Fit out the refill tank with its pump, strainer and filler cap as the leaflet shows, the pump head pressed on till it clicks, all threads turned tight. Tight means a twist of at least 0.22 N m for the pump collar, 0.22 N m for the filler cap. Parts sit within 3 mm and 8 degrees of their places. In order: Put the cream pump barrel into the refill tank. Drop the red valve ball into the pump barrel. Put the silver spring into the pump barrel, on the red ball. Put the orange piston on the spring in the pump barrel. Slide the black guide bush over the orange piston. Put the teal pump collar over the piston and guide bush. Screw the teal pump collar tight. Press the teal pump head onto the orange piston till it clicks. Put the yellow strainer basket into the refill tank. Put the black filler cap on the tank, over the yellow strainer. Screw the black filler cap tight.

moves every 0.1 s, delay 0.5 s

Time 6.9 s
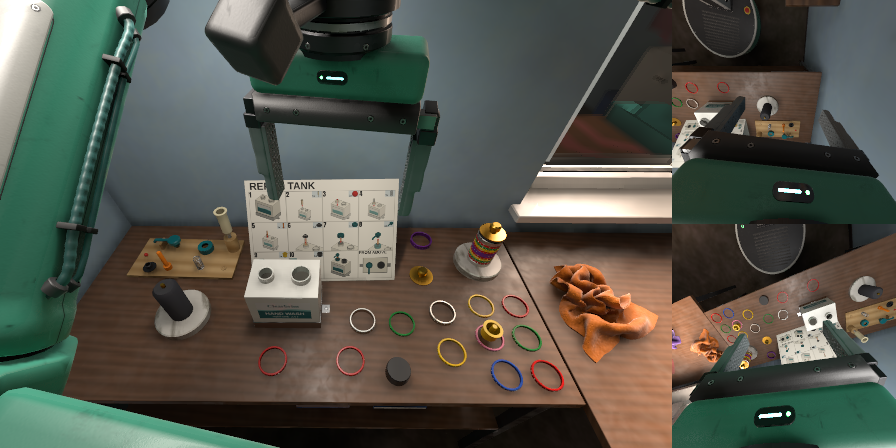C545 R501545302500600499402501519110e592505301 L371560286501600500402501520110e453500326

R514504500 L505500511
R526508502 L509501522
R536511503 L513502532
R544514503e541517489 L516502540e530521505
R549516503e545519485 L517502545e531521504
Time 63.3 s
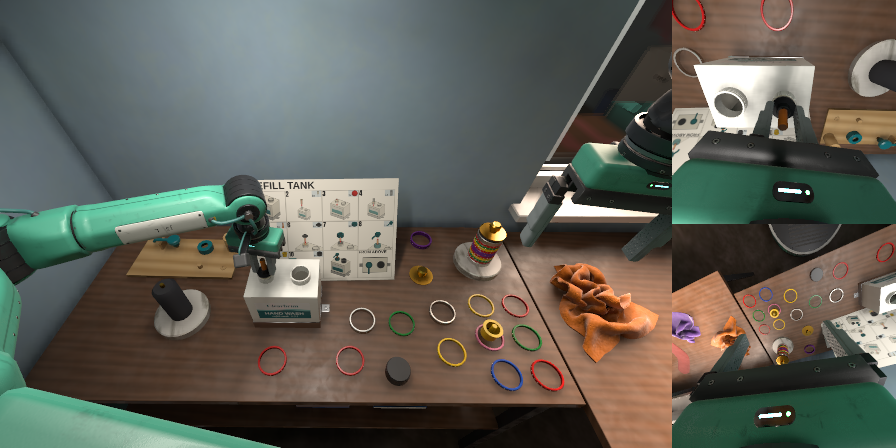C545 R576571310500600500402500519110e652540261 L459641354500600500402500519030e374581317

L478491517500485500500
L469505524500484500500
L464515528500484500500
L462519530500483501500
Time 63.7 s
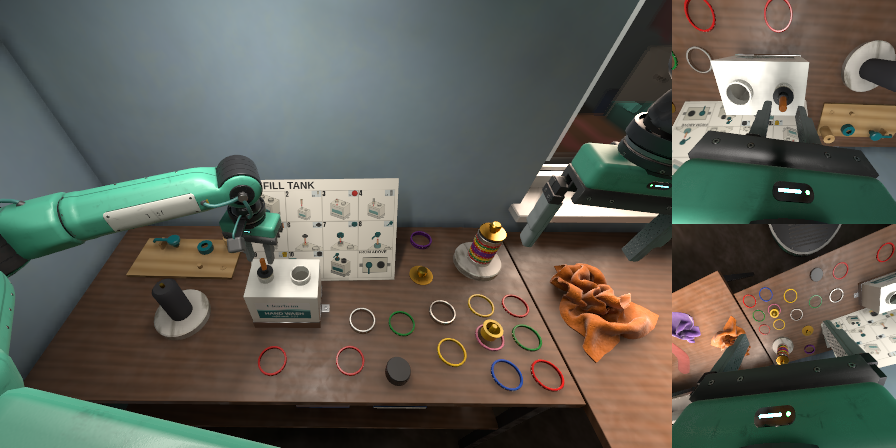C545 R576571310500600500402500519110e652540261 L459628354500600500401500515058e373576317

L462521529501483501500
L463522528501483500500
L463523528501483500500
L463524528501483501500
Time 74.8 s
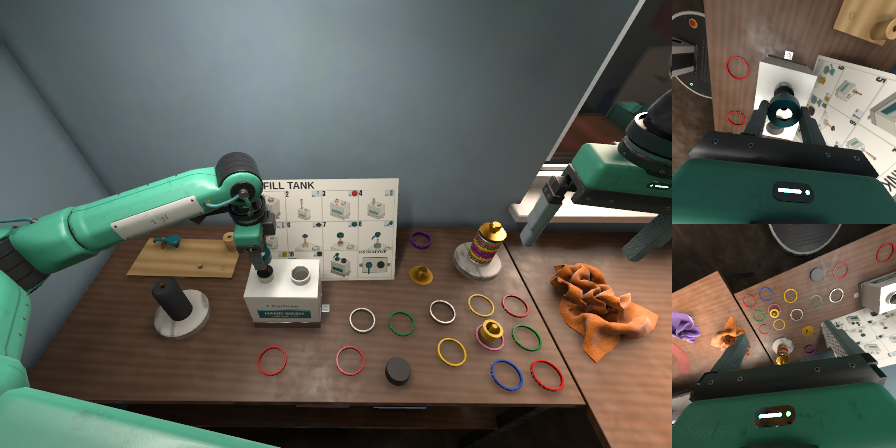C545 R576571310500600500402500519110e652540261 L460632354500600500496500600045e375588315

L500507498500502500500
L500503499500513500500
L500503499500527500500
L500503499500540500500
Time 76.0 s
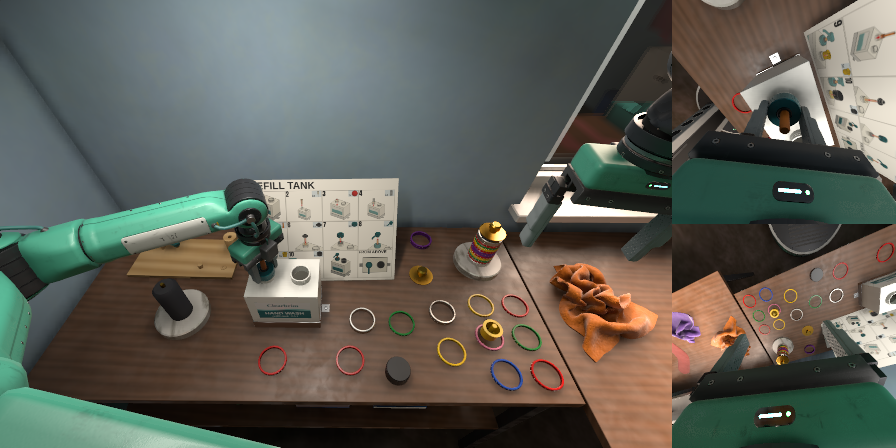C545 R576571310500600500402500519110e652541262 L460644354500600500573500568045e375588316

L501502501500555499500
L501502501500555499500
L502502501500554499500
L502502500500554500500
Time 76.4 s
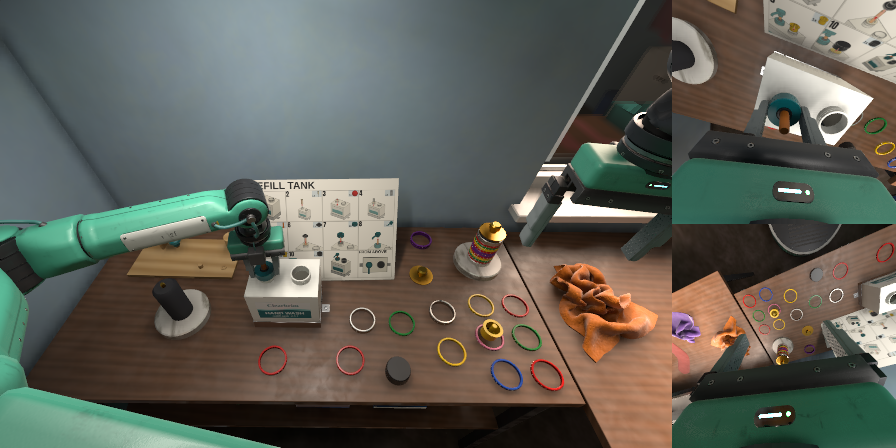C545 R576571310500600500402500519110e652541262 L459644354500600499600500494045e374585317

L502502500500554500500e502493504
L502502500499554499500
L502502500499554499500
L502502499499555500500
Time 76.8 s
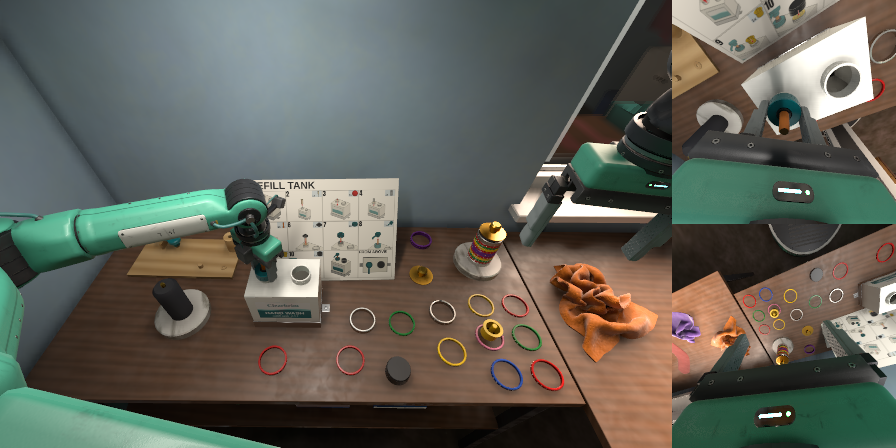C545 R576571310500600500402500519110e652541262 L459644354500600500565500424045e374583317

L502502499499555500500
L502502499499554499500
L502502499499554499500e501494503
L502502498500554500500
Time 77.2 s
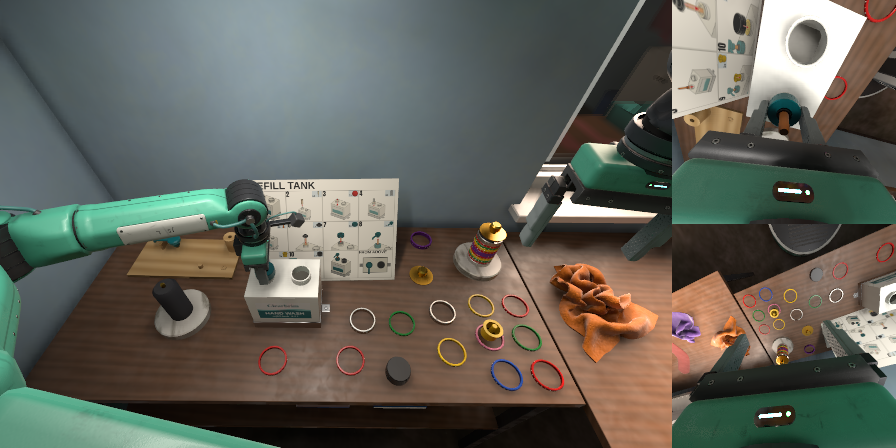C545 R576571310500600500402500519110e652541261 L459644354500600500490500400045e374580318

L502502498500554500500
L501502498499555500500
L501502498499555500500
L501502498499554500500
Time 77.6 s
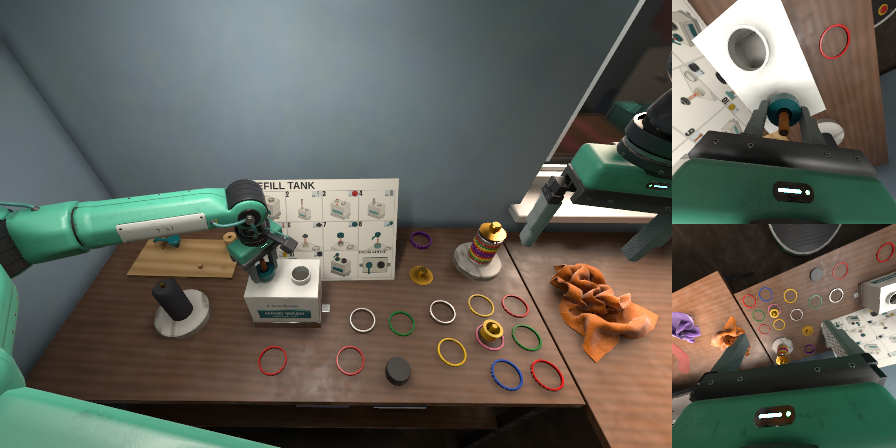C545 R576571310500600500402500519110e652541261 L459644354500600500421500438045e374577318

L501502498499552500500e503494504
L500502498499542500500
L500502498500529500510
L500502498500515500500
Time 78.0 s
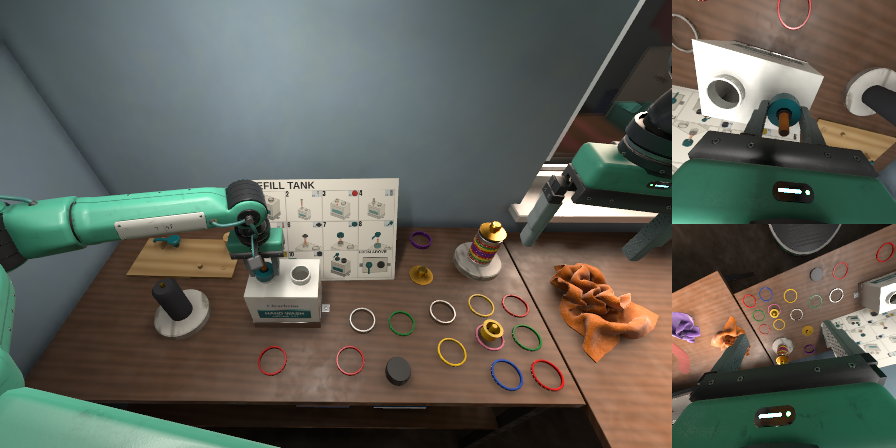C545 R576571310500600500402500519110e652540261 L459644354500600500401500515045e374575319

L500501499
L500498499500501500500
L500498499500498500500
L500499499500487500500
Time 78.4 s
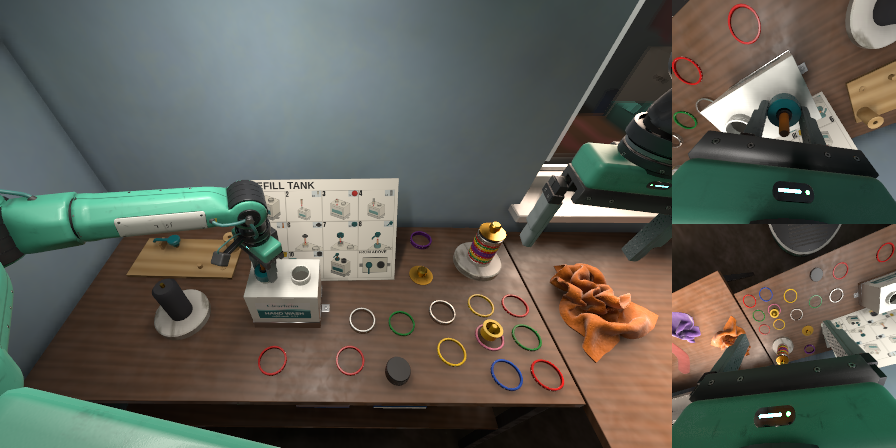C545 R576571310500600500402500519110e652540261 L460645354500600500432500573045e374573320

L500499499500473500500
L500499499500460500500
L499500499500451500500
L500500499501448500500
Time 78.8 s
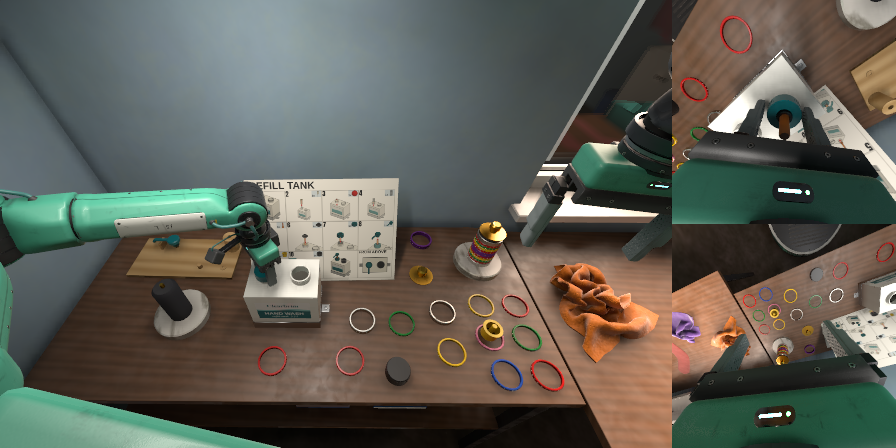C545 R576571310500600500402500519110e652540261 L460645353500600500438500579055e374573319

L500499499501447500500e501503500
L500499499500446500500
L500499499500446500500
L500500499501447500500
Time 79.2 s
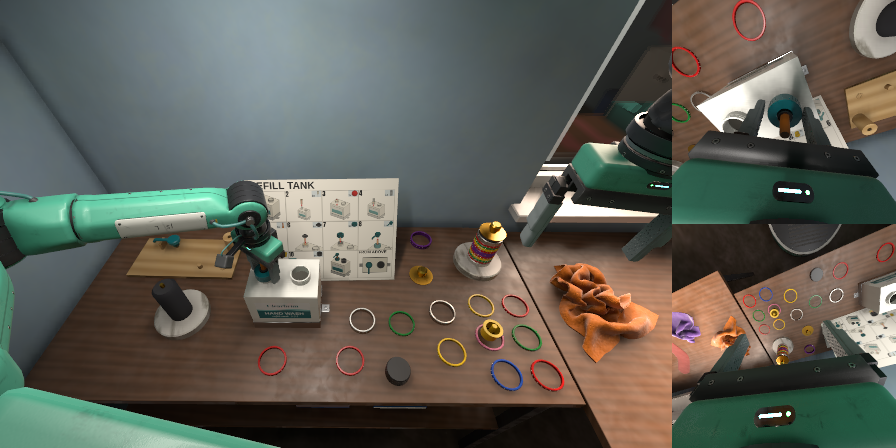C545 R576571310500600500402500519110e652540261 L460645353500600500410500543055e374575319

L500499499501447500500
L499499499500447500500
L500499499500446500500e501504500
L500500499501446500500
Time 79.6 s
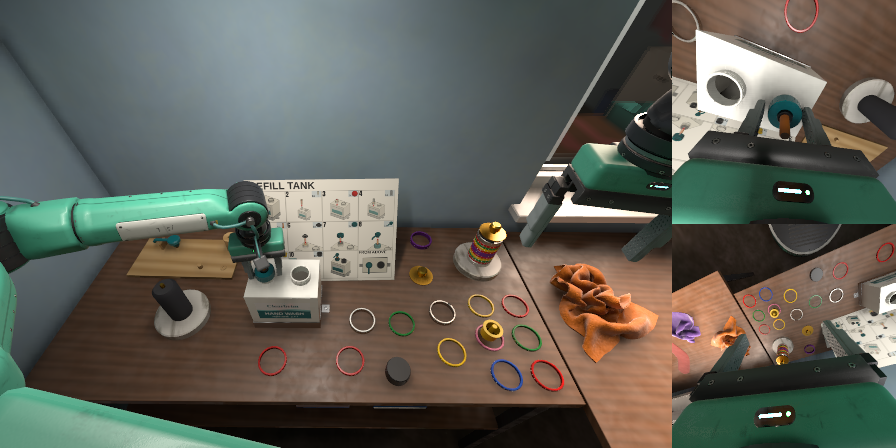C545 R576572310500600500402500519110e652541261 L460645354500600500407500464055e374578318

L500499499501447500500
L500499499500447500500
L500499499500446500500
L500499499501446500500e501503500
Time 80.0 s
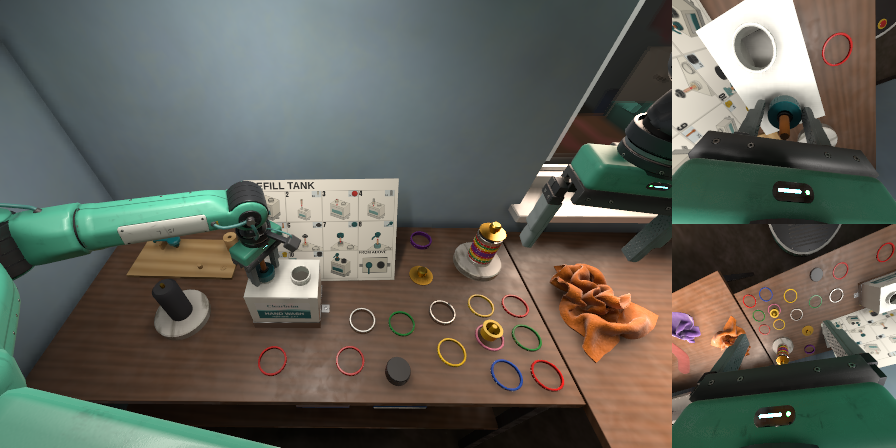C545 R576572310500600500402500519110e652541261 L460645354500600500461500408055e374580318

L499500499501447500500
L499499499500447500500
L500499498500447500500
L501499499500447501500
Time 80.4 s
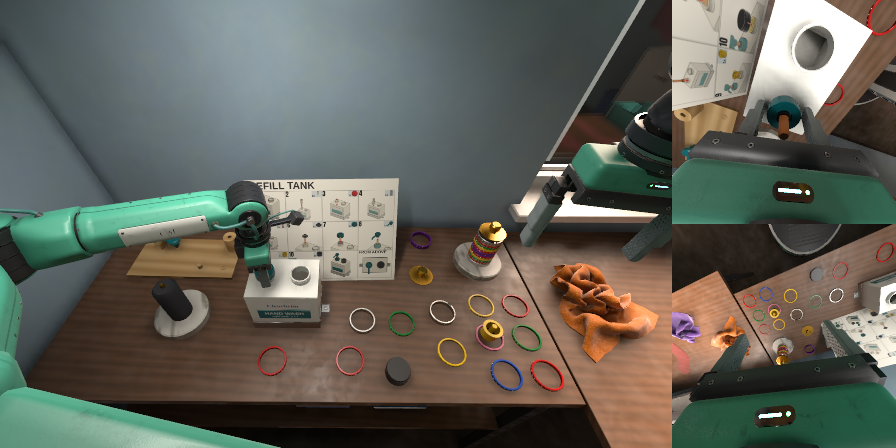C545 R576571310500600500402500519110e652540261 L460645354500600499539499408055e374583317

L500500499500446501500
L500499500501446500500
L500500499501447500500
L499499499500447500500e502505499
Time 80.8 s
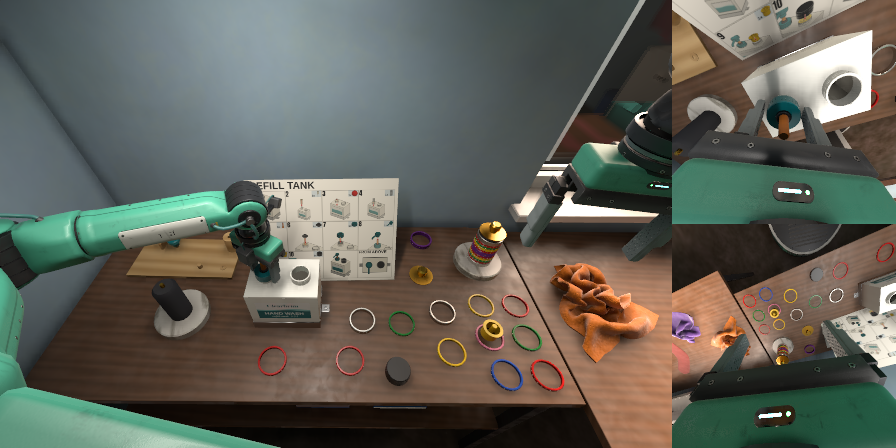C545 R576571310500600500402500519110e652540261 L459645354500600500590500456055e374584316

L499499499500446500500
L500499499501446501500
L501500498501449501500
L500499499500459500500
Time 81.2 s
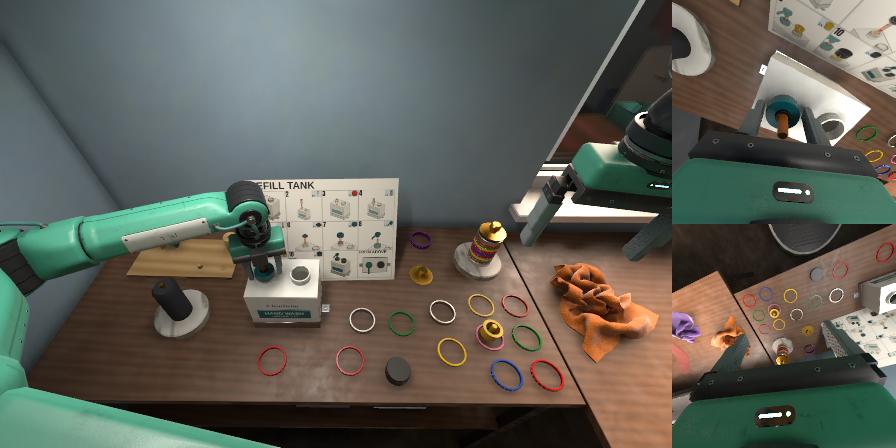C545 R576571310500600500402500519110e652540261 L460645354500600500590500543055e374589315

L500499499500472499500
L500499499500485500500
hold
hold
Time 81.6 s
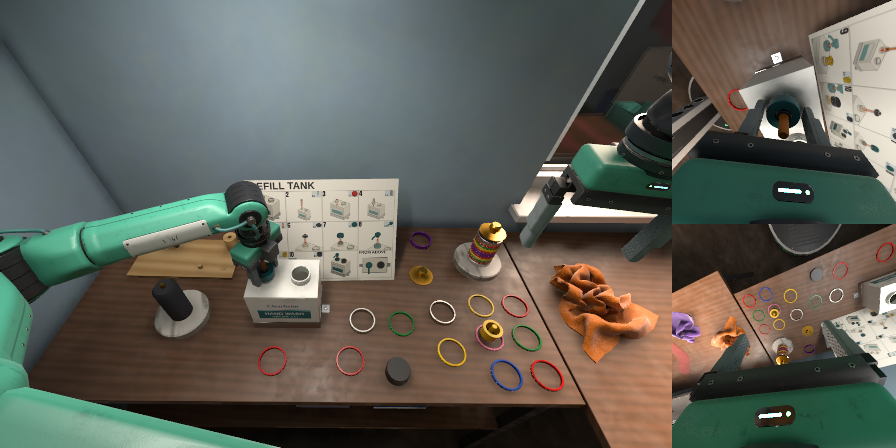C545 R576572310500600500402500519110e652541261 L460645354500600500531500595055e375592314

hold
hold
L499500499
L498500498
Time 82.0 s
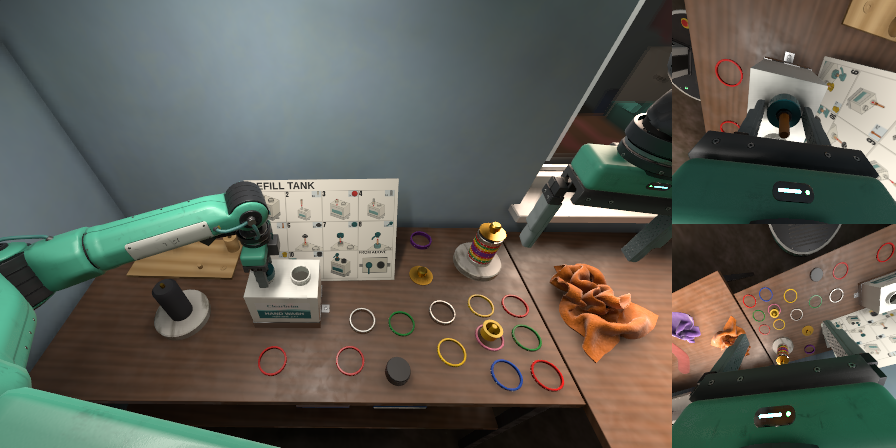C545 R576572310500600500402500519110e652541261 L460645354500600500495500600055e376593313

hold
hold
hold
L501498500
L501496500500500500487
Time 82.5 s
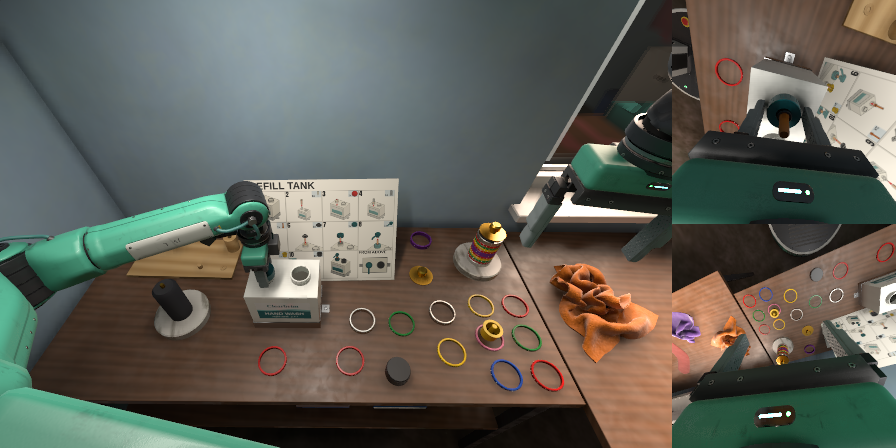C545 R576572310500600500402500519110e652540261 L459645353500600500496500600055e375593313

hold
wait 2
L500499499500502500500
L500499499500513500500e500495503
L500499499500527500500
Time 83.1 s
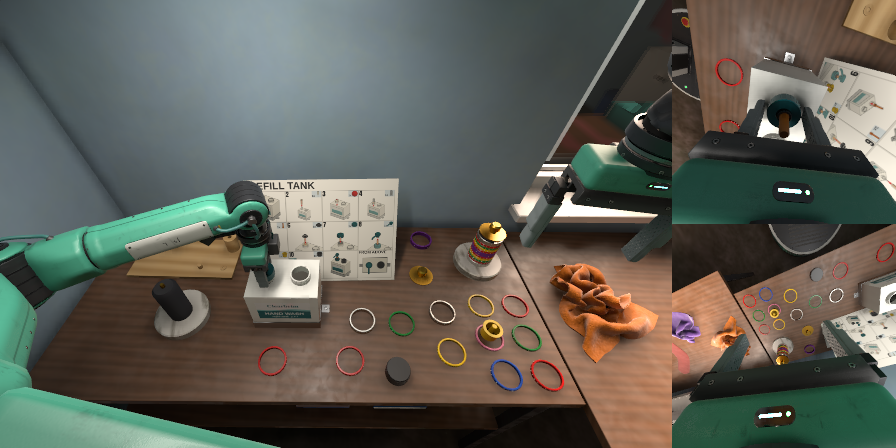C545 R576572310500600500402500519110e652541261 L460645354500600500496500600046e375593313

L500499500500540500500
L500499500500549499500
L500499500500553499500
L499499500500554500500
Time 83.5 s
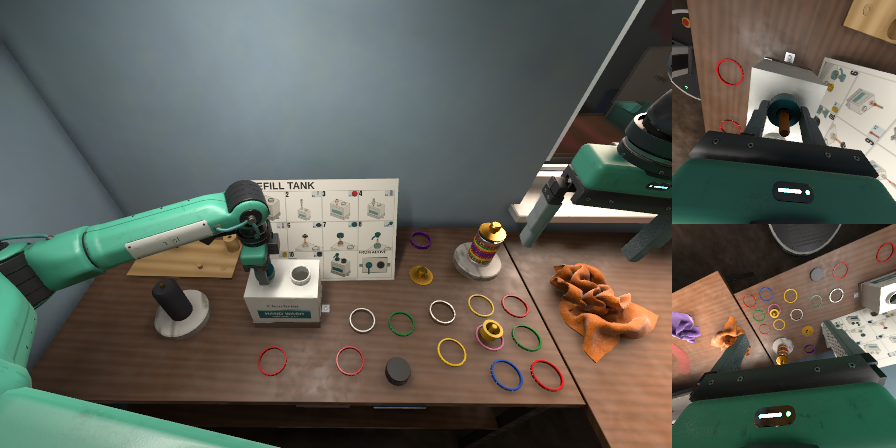C545 R576572310500600500402500519110e652541261 L460645354500600500499500600045e375592314

L500499500500553500500
L500499500500553500500e501491505
L500499501500554500500
L500499501500554500500
